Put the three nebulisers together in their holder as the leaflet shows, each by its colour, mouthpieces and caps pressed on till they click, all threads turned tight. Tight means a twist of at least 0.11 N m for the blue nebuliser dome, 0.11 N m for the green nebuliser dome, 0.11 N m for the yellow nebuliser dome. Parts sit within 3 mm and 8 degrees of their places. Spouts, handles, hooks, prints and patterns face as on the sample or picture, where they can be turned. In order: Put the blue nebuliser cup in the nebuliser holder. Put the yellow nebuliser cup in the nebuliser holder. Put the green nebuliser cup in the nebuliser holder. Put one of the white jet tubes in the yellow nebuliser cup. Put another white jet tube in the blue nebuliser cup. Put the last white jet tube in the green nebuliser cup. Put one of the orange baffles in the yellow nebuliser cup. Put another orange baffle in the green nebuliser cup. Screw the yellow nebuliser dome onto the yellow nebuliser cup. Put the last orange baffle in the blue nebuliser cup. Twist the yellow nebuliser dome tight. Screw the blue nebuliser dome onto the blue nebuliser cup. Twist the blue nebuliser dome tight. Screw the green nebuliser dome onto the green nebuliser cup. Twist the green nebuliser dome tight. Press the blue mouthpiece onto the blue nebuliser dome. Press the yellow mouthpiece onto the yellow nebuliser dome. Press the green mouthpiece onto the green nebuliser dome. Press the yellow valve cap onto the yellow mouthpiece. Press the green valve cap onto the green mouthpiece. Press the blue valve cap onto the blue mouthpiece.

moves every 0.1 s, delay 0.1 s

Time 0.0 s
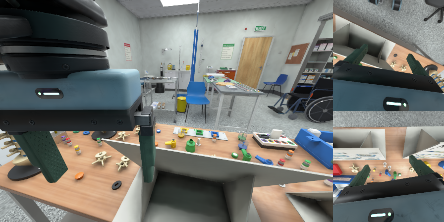C523 R594543286501600500400501501110e630503220 L478536277500600500400500501110e406507275 E500523

hold
R500498500 L500498500e501502503
R500494500e499493498 L500494499e504505508
R500488499e498487497 L500489499e506504510
R500483499e498481497 L500483500e507500509
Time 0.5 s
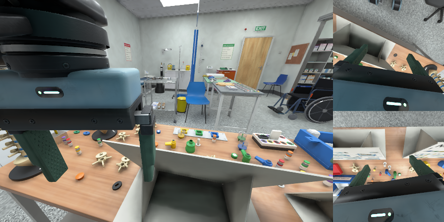C523 R594542286501600500400501501110e630504220 L478535278500600500400500500110e408511279 E500523

R500479500e497477497 L500478499e508495508
R500475500e496475497 L500475499e509492506
R500475500501500500500e496476497 L500476500e507487502
R500478500e498478497 L500479500501500500500e503483499
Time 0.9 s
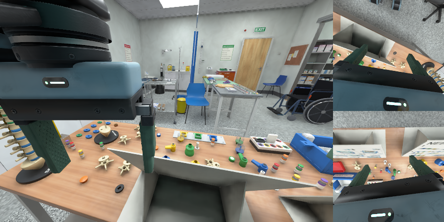C523 R594541289501600501400501501110e628502221 L478534280500600501400500500110e411516283 E500523

R500479500e498478498 L500478500e501480497
R500480500e498478499 L500480500e500480496
R500480500e498478499 L500480500e500479496
R500479500e498478499 L500479500e500478496
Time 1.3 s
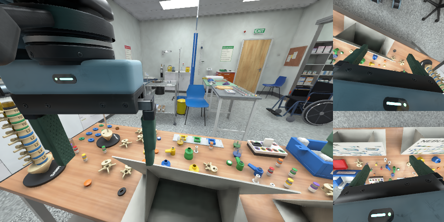C523 R594541291501600501400501501110e627502223 L478534282500600502400500500110e411517284 E500523

R500478500e497477499 L500478500e500478496
R500478500e497477498 L500479500e500479496
R500480500e498478499 L500480500e500479496
R500481500e499479499 L500481500e500480496
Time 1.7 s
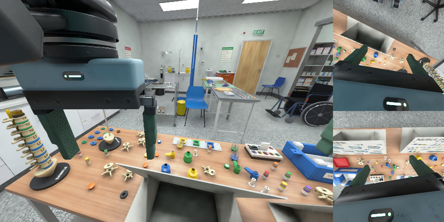C523 R594541294501600501400501501110e626501225 L478534285500600501400500500110e411517285 E500523

R500481500e498478498 L500480500e500480496
R500479500e498477498 L500479500e500480496
R500479500e498477498 L500479500e500479496
R500479500e498477498 L500480500e500479496
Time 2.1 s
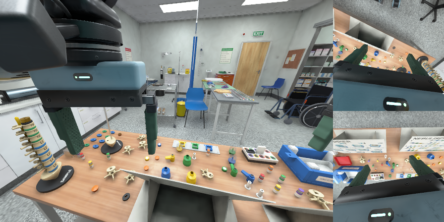C523 R594541297501600501400501501110e625501227 L478534288500600501400500500110e411517287 E500523

R500481500e498477498 L500481500e500480496
R500482500e498476499 L500481501e500481496
R500487500e499477499 L500486501e499482496
R500492501499500500500e499483501 L501492501499500500500e498488496
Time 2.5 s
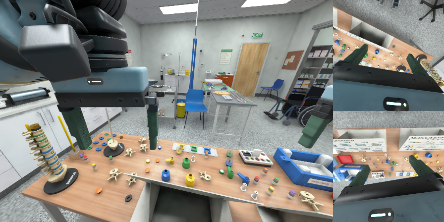C523 R594544301501600501400501501110e625500231 L478537293500600501400500500110e411519289 E500523

R500499502e499493503 L500499502
hold
hold
hold
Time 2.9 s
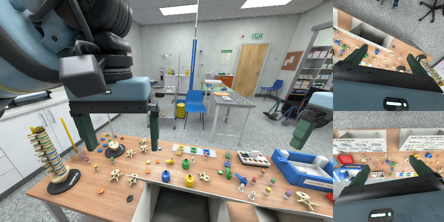C523 R594546303501600500400501501110e624501233 L478539295500600500400500500110e411520290 E500523

hold
E500499
E490498
E467498
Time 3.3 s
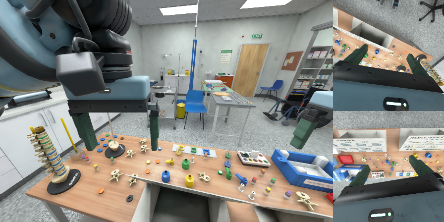C523 R592546305501600500400501499110e624501236 L476539294500600500400500498110e409520288 E499523

E436499
E405499
E378500
E357500
